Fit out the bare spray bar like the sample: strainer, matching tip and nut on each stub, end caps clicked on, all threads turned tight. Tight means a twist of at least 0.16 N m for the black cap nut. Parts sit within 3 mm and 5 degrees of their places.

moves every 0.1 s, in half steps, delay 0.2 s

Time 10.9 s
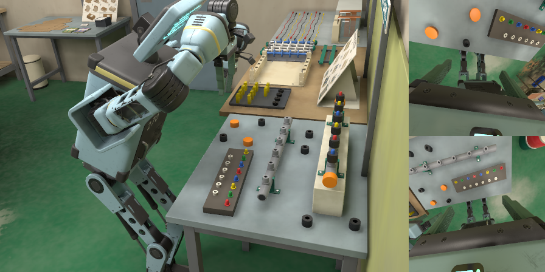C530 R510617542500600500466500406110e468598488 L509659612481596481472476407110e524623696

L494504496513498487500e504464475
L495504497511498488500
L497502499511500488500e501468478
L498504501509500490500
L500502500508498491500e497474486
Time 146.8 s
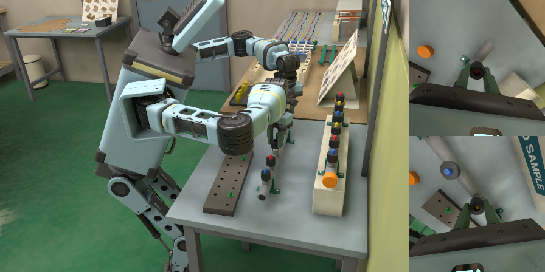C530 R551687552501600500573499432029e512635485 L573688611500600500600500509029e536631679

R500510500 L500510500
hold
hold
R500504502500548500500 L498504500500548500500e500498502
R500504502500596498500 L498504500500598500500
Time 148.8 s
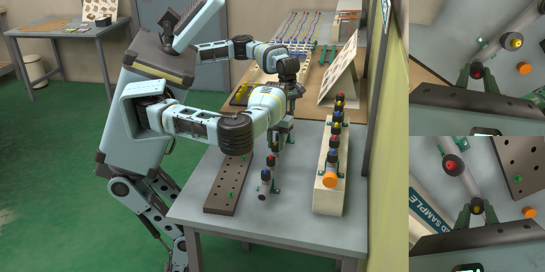C530 R551690552500600500431500573029e512635485 L573690612501600499400501498029e536635680

R500504500500618498500 L498504500502618498500
R500504500500618500500 L498504500502618498500
R500504500500618500500e500496500 L500504500502618498500e500500500
R500504500500616500500 L500504500502618500500
R500504500500618500500 L498504500502618500500
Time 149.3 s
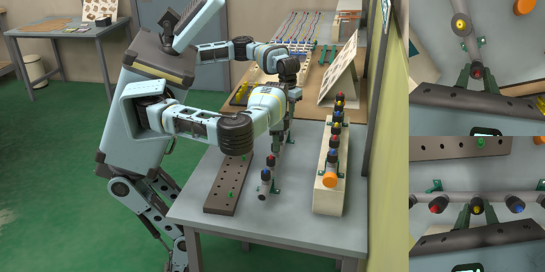C530 R551690552501600500533500594029e512634485 L573690612501600499453501588029e536635680

R500504500500618500500 L498504500500618500500e500500500
R500504500502618498500 L498504500500618500500
R500504500500616498500e500496500 L498504500502618500500
R500504500500608500500 L498504500502610500500
R500504500500568500500 L498504500500568500500
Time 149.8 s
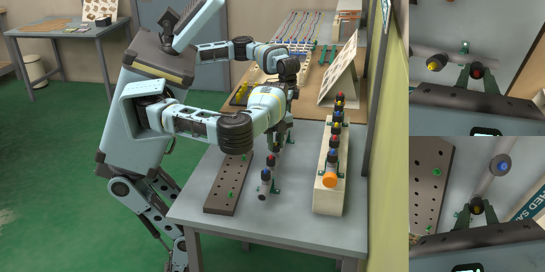C530 R551690552501600499599499513029e512633485 L573690612500600499558500582029e536636679

R500502500500526500500
L498504500502506500500
hold
hold
L500500500500500500500
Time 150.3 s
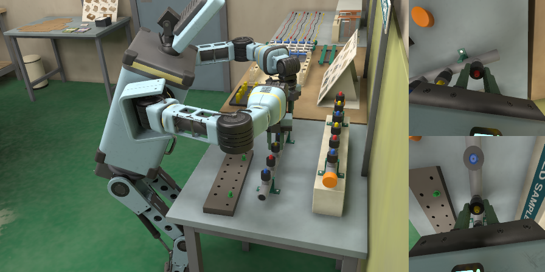C530 R551690552501600499599499483029e512633485 L573690612500600499580500561029e536637679

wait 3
R500502500500486500510 L500502500500484500510
R500502500500464500509 L498502500500464500500
R500502500500432500500 L500502500500432500500
R500500500500404500500 L500500500500402500500e500496500
R500500500500390500500 L500500500500390500500
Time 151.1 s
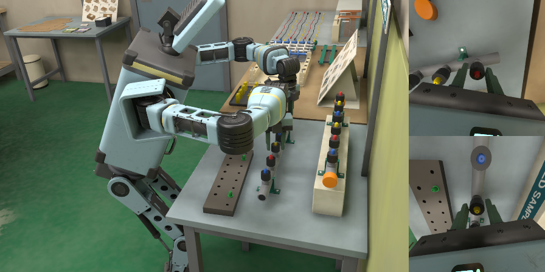C530 R551690552501600499599499511038e512634485 L573690612500600499559500581039e536637680

R500500500500388500500e500498500 L500500500500388500500
R500500502500388500500 L500500500500388500500
R502500502500388500500 L500498500500388500500e500494500
R500500500500388500500 L500500500500388500500
R500500500500388500500 L500500500500388500500
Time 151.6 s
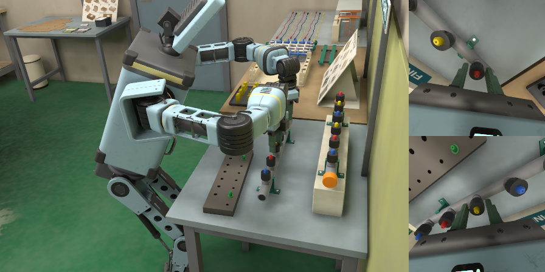C530 R551690552501600500540500592038e512634485 L573690612500600499459501591039e536637680

R500500500498388500500e500498500 L500502500500388500500e500498498
R500500500498388500500 L500500500500388500500
R500500500500388500500 L500500500500388500500
R500502500500386502500 L500502500500388500500e500498500
R500500500500388500500 L502500500500388500500
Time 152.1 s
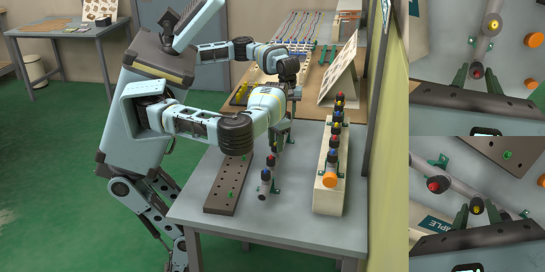C530 R551690552501600500439501579038e512635485 L573690612501600500400501509039e536637680

R500500500500388500500e500498500 L500498500500388500500
R500500498500388500500 L498500500500388500500
R500500500500388500500 L500500500500388498500e500494500
R500500500498388500500 L500500500500388500500
R500500500498388500500e500498500 L500500500498388500500
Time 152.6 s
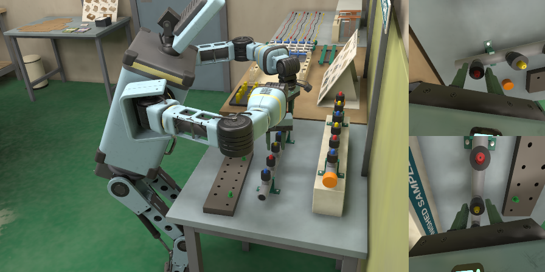C530 R551690552501600500401501485038e512636485 L573690612501600500444501417039e536636679

R500500500500388500500 L500502500498388500500
R500500500500390500500 L500500500500388500500e500494498
R500502500498390502500 L500500500500388500500
R500500500498388502500 L500500500500388500500
R500500500500388500500e500498500 L500502502500388500500e500496500
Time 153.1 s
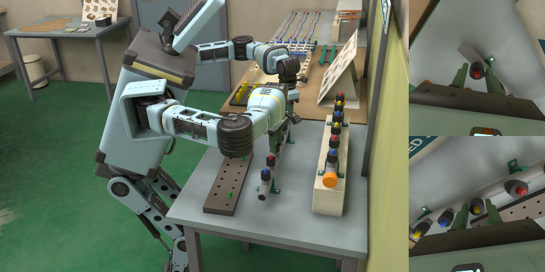C530 R551690552501600500464500407038e512636485 L573690611501600500545500411039e536635679

R500500500500388500500 L500500500500388500500
R500500500500386500500 L500498500500388498500
R500500500500394500500 L500500500500394498500e500496500
R500500500500422500500 L500500500500422500500
R500500500500456500483 L500500500498456500483
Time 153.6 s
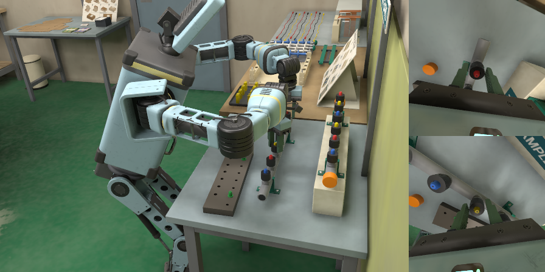C530 R551690552501600500563499422038e512637485 L573690612501600500600500494039e536634679

R500502500498490500500 L500500500498490500500
R500500500500522500500 L500500500500522500500
R500500500500564500500e500492500 L500500500500564500500
R500500500500598500500 L500500500500598500500
R500500500500612500500 L500500500502612500492e500498498
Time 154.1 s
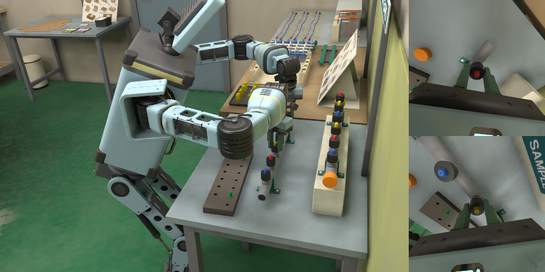C530 R551690552501600500560499420029e512636485 L573690612500600499600500490029e536635680

R500500500500616500500 L500500500502616500500
R500500500500616498500 L500500500502616500500
R502500500500616500500e500496500 L500500500502616500500e500500498
R500500500502616500500 L500500500502616500500
R500500500500614498500 L500500500502614500500
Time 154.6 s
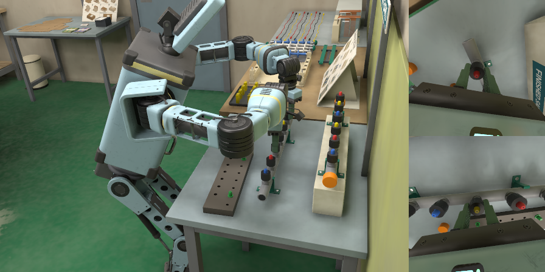C530 R551690552500600500457500410029e512636485 L573690612500600499538499408029e536635679

R500500500500614498500e500496500 L500500500502616500500e500498498
R500500500500616498500 L500500500502616500500
R500500500500616498500 L500500500502614500500
R500500500500616498500e498496498 L500500500502616498500e500498500
R500500500500616498500 L500500500502616498500
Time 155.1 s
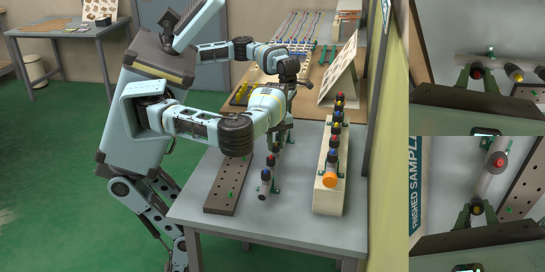C530 R551690552500600499400500496029e513636485 L573690612500600499436500423029e536636679

R500500500500616498500 L500500500502616498500
R500500500500614498500 L500500500502616498500e500500500
R500500500500616498500 L500500500500616498500
R500500500500616498500e498492498 L500500500500614498500
R500500500500614498500 L500500500500614498500
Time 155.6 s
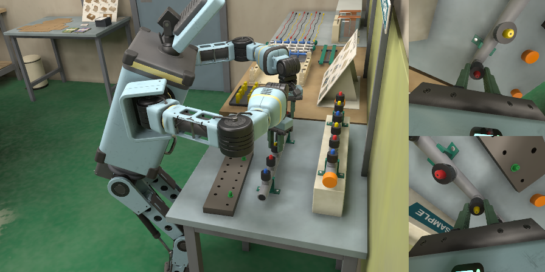C530 R551690552500600500451500587029e512636485 L573691612500600499403500523029e536637680

R500500500500616498500 L500500500500616498500e500496502
R500500500500616500500 L500500500500616498500
R500500500500616500500 L500500500500616500500
R500500500500616500500e500494502 L500500500500616500500e500500500
R500500500500614500500 L500500500500616500500
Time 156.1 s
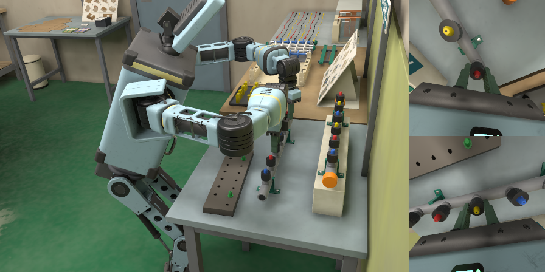C530 R551690552501600500555500583029e512635485 L573691612500600500475500597029e536637679

R500500500500616500500 L500500500500616500500
R500500500500616500500e500496500 L500500500500616500500e500498500
R500500500500608498500 L500500500500606500500
R500500500500568498500 L500500500500566500500
L500500500500524500500
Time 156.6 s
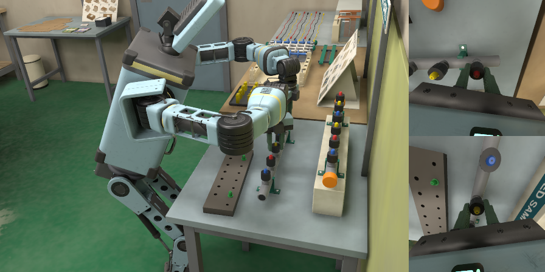C530 R551691552501600500600499492029e512634485 L573691612500600500573500569029e536637679

hold
R500500500500500500500
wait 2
R500500500500484500510 L500500500500484500510
R500500500500464500509 L500500500500464500500
R500500500500432500500 L500500500500432500500e500496500
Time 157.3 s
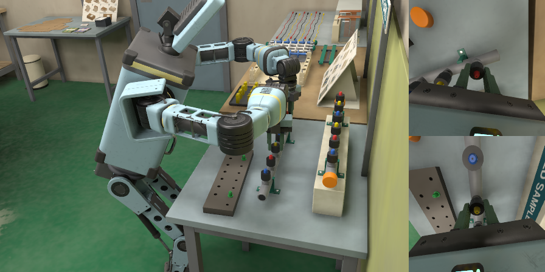C530 R551691552500600500599499483029e512634485 L573691612500600500579500562031e536637679

R500500500500402500500 L500500500500404500500
R500500500500390500500e500498500 L500500500500390500500
R500500500500390500500 L500500500500388500500
R500498500500388500500 L500500500500388498500e500494500
R500500500500388500500 L500500500500388498500
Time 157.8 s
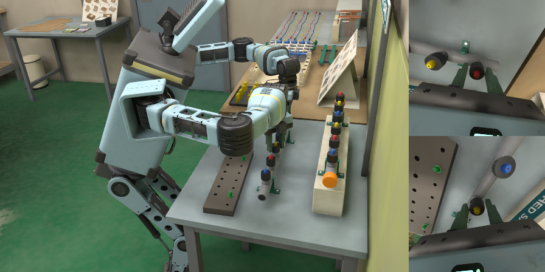C530 R551691552501600500581500558038e512635485 L573691612500600499511501599039e536637679

R500500500500386500500 L500498500500386500500
R500502500500388500500e500498500 L500500500500388500500e500498500
R502500500500388500500 L500500500500388500500
R500498500500388500500 L500500500498388500500
R500500500500388500500 L500500500498388500500e500496500
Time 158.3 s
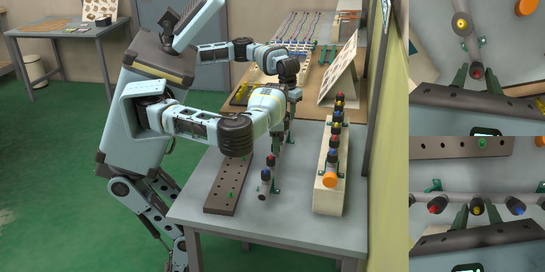C530 R551691552500600500488500599038e512635485 L573691612501600500419501558039e536637679

R500500500500388500500 L500500500500388500500
R500500500500388500500 L500500498500388500500
R500502500500388500500e500498500 L500502500500388500500e500498500
R500500500500388500500 L500500500500388500500
R500498500500388500500 L500498500500388500500
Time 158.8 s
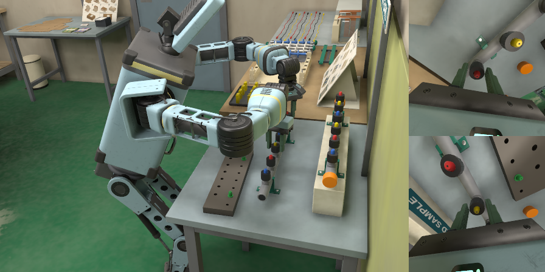C530 R551691552500600500408500538038e512636485 L573691611501600500410500457039e536636679

R500500500498386500500 L500500500500388500500e500496500
R500500500498386500500 L500500500500388500500
R500500500500388500500e498496498 L500500500500386500500
R500500500500388500500 L500500500498388500500
R500500500500386500500 L500500500498388498500
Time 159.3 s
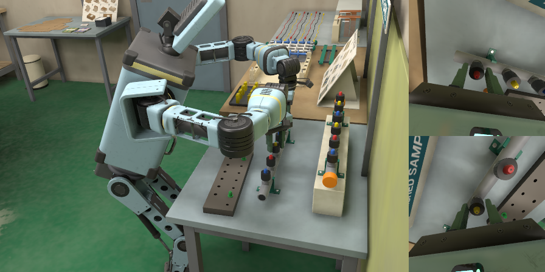C530 R551690552501600499422500438038e512636485 L573691612500600500493500400039e536636679

R500502500500388502500 L500502502500386500500e500496502
R500500500500388500500 L500500500500388500500
R500500500498388500500e500496500 L500498500500388500500
R500500500498388500500 L500498500500388500500
R500500502500394500500 L500500500500394500500
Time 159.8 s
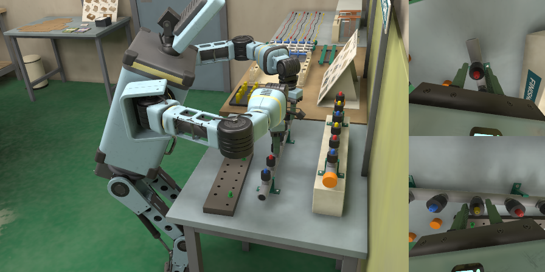C530 R551691552501600500517500401038e512636485 L573691612500600500584500446039e536635679

R500502500500420500500 L498502500500420500500e500496502
R500498498500456500483 L500500500500454500483
R500498500500490500500 L500500500500490500500
R500498500500522500500e502492504 L500498500500522498500
R500500500500564500500 L500500500500564500500
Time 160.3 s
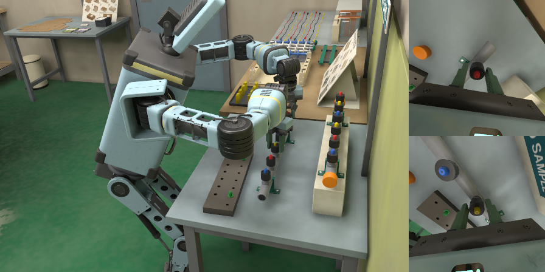C530 R551691552501600500577499436030e512637485 L573691612500600500599500514031e536635679

R500500500500598500500 L500500500500600500500
R502500500500614500500 L500500500500614500492e500500500
R502500500500614500500 L500500500500614500500
R502500500500614498500e500494500 L500500500500616500500
R502500500500616498500 L500500500500616500500
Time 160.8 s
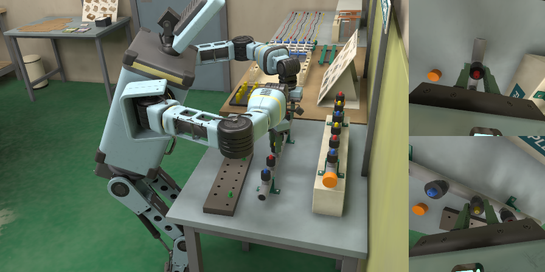C530 R551691552500600500511499401030e512637485 L573691612501600500581500441029e536635679

R502500500502616498500 L500500500500616500500e500498500
R502500500502616498500 L500500500502616500500
R502500500500616498500 L500500500500616500500
R502500500500616498500e498494498 L500500500502614500500e500500500
R502500500502616498500 L500500500502614500500
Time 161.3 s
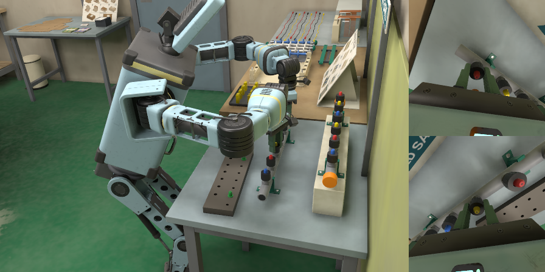C530 R551691552500600499417500445030e513637486 L573691612501600499484500401029e536636680

R500500500500616498500 L500500500502616500500
R500500500500614498500 L500500500502616500500e500498500
R500500500500616498500e498494498 L500500500502616500500
R500500500500616498500 L500500500502616500500
R500500500500616498500 L500500500502616500500
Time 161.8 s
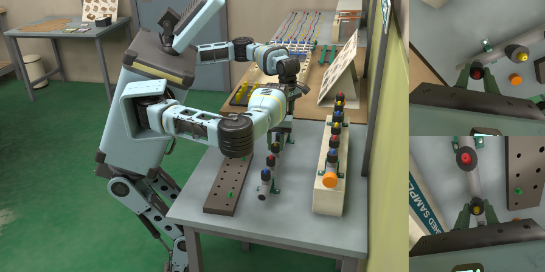C530 R551691552500600500413500548030e512636485 L573691612500600499405500468029e536636680

R500500500500614498500 L500500500502616498500
R500500500500616498500e500494500 L500500500502616498500e500496500
R500500500500616498500 L500500500502614498500
R500500500500614500500 L500500500500616498500
R500500500500614500500 L500500500500616500500e500500500
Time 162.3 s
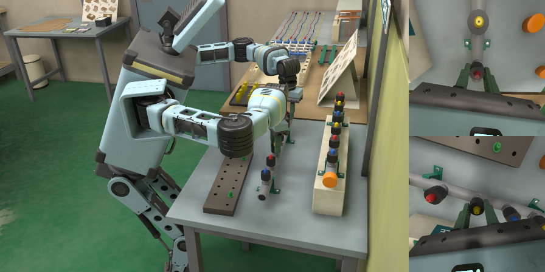C530 R551691552501600500503500600030e512635485 L573691612500600499428501570029e536637680

R500500500500616500500 L500500500500614500500
R500500500500616500500e500492500 L500500500500616500500
R500500500500616500500 L500500500500616500500
R500500500500616498500 L500500500500616500500e500496500
R500500500500608498500 L500500500500608500500
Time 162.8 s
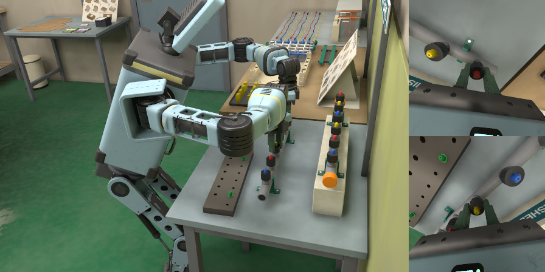C530 R551691552501600500590500544029e512635485 L573691612500600499529501596029e536638679

R500500502500566498500 L500500500500566500500
R500500502500524498500 L500500500500524500500
hold
hold
R500500500500484498510 L500500500500484500510
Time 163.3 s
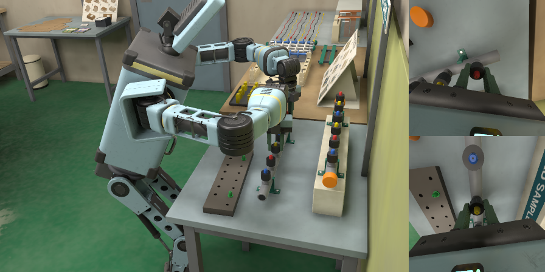C530 R551691552500600499598500482029e512635485 L573691612500600499580500560029e536637680

R500500500500464498509 L500500500500464500500
R500500500500432500500e500498500 L500500500500434500500
R500500500500406500500 L500500500500408500500e500494500
R502500500500396500500 L500500500500396498500
R500500500500392500500 L500498500500392498500
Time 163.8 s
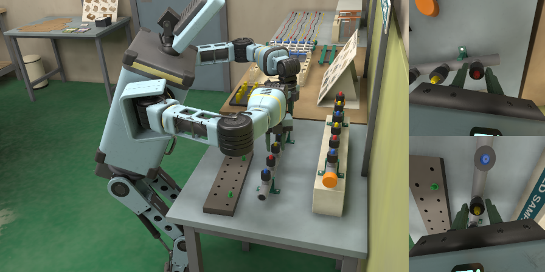C530 R551691552500600500598500520038e512635485 L573691612500600499552501585039e536637680

R500500500500390500500 L500500500500390500500e500498500
R500500500500392500500e500496500 L500500500500392500500
R500500500500394500500 L500500500500394500500
R500500500500392500500 L500500500500392500500
R500500500500392500500 L500500500500392500500e500498498
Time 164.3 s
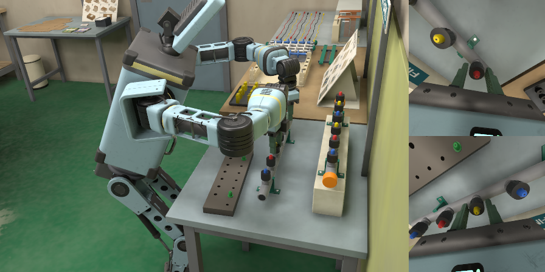C530 R551691552500600500535500594038e512635485 L573691612501600500455501589039e536637680

R500500500500392500500 L500500498498392500500
R500500500500392500500 L500500500498392500500
R500502500500392500500e500498500 L500502502500392500500e500496500
R500500500500392500500 L500500500500392500500
R500498500500392500500 L500498498500392500500
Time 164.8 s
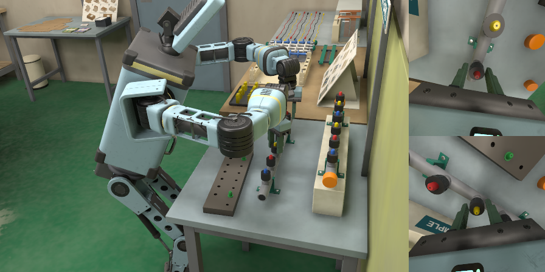C530 R551691552500600500438500579038e512636485 L573691612501600499400501508039e536637680

R500500500500392500500 L500500500500392500500e500496498
R500500500498392500500 L500500500500392500500
R500500500498392500500 L500500500500394500500
R500502500500392500500e500498498 L500502500500394500500e500498500
R500500498500392500500 L500498500500392500500
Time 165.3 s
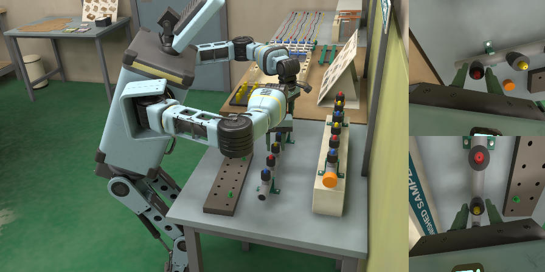C530 R551691552501600499401501488038e512636485 L573691611501600500442500419039e536636679

R500498498500396500500 L500498500500396500500
R500498500500424500500 L500500500500424500500
R500500500500456500483 L500502500500456500483
R500500500500490500500 L500500500500490500500
R500502500500522500500 L500500500500520500500e498494502
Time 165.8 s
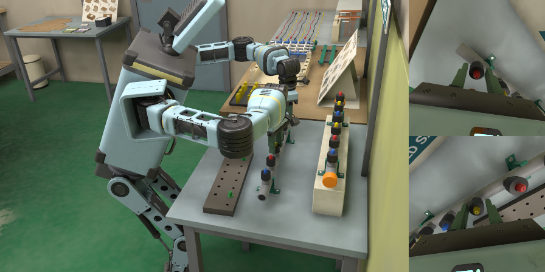C530 R551691552501600500444501417038e512637485 L573691611500600500522500402038e536636679

R500502500500558500500 L500500500498558500500
R500502500500588500500e500494500 L500500500500588500500
R500502500500600500492 L500500500500600500500
R500502500500602500500 L500500500500602500490e500498502
R500502500500602500500 L500500500500602500500
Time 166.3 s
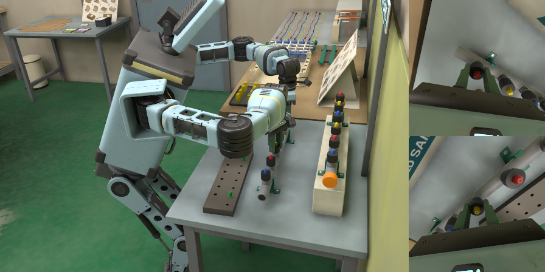C530 R551691552501600500413501450029e512636485 L573691612501600500477500403030e536637679

R500502500502604500500 L500500500500602500500
R500502500502602500500e498496500 L500500500500602500500e500500500
R500502500502602500500 L500500500500604500500
R500502500502602500500 L500500500500602500500
R500502500502602498500 L500500500500602500500e500498502
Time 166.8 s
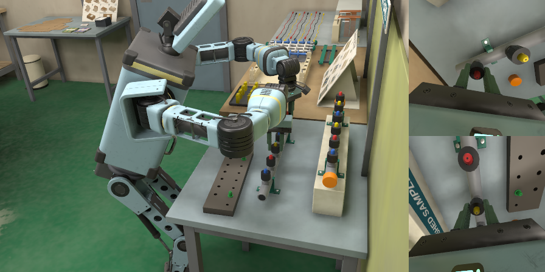C530 R551691552501600499410501543029e512636485 L573691612501600500407501464030e536637680

R502502500502602498500e500496500 L500500500502602500500
R502502500502604500500 L500500500502602500500
R502502500502604500500 L500500500500602500500
R502502500500600498500 L500500500500600500500
R502502500500592498500e498496498 L500500500502592500500e500496498
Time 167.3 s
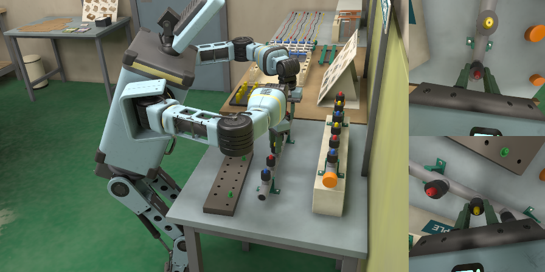C530 R551691552500600499485501599029e512636485 L573691612501600499417501556030e536637680

R502500500502582498500 L500500500502582500500
R502500500502574498500 L500500500500574500500
R502500500500570498500 L498500500500568500500
R500500500500566498500 L498500500500564500500
R498500500500560500500 L496500498500562500500e500496500
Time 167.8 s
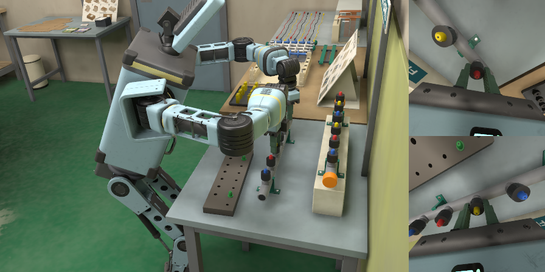C530 R551691552501600500559500581030e512635485 L573691612501600499480501598030e536637680

R500500500502552500500 L500500500500554500500
R500500500502544500500e498494498 L500500500500546500500
R500500500500526500500 L500500500500528500500
hold
hold
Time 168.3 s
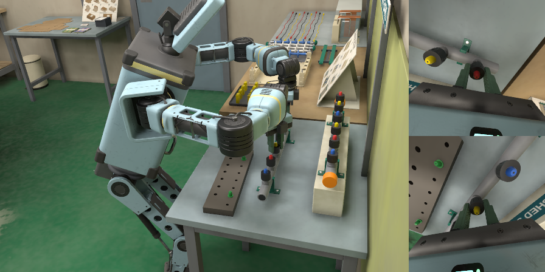C530 R551691552501600500589500546030e512635485 L573691612501600499527500596030e536637680

L500500500500516502500
L500500500500532502500
L502500500500534500500
L500500500500532500500
L498500500500520500500
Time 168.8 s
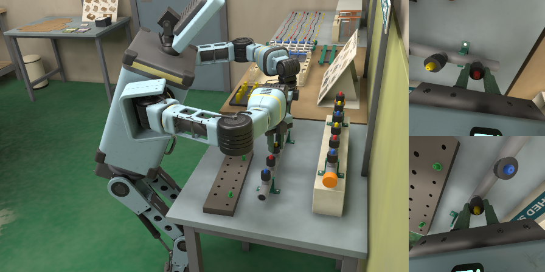C530 R551691552501600499590499544029e512635485 L573691612500600499541500591030e536638680

L500500500500510500500
hold
hold
R500500500500502500516 L500500500500502500516
hold
